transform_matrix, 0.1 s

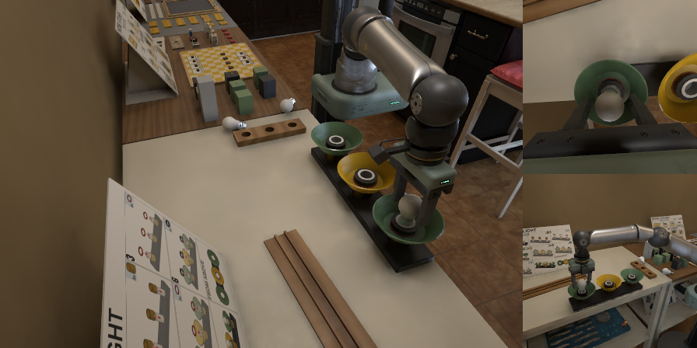R 702 -264 938, 5 2 -100, -100 1 -5, 64. Base. Camera 1055 -657 1424, -73 21 -65, 30 95 -3
matrix: -0.007 -0.998 0.055 0.702 -1.000 0.009 0.025 -0.264 -0.025 -0.055 -0.998 0.938; gripper: 0.064
base: 0.000 0.000 0.000

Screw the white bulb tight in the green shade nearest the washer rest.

matrix: 0.105 -0.994 0.002 0.701 -0.994 -0.105 -0.001 -0.264 0.001 -0.002 -1.000 0.938
